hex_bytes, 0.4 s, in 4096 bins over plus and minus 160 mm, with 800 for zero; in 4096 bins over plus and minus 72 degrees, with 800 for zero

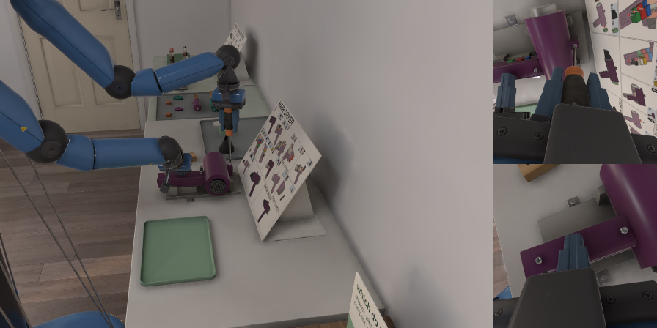R -204 713 1226, 4 70 72, 100 0 -6, 0. L -50 589 1291, 1 100 0, 97 -1 -23, 30. Base. Camera 802, 0 49 87, 100 -1 0

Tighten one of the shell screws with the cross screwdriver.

8037FD803800800800FFF7F67F881C80D80F29EFFF800800800
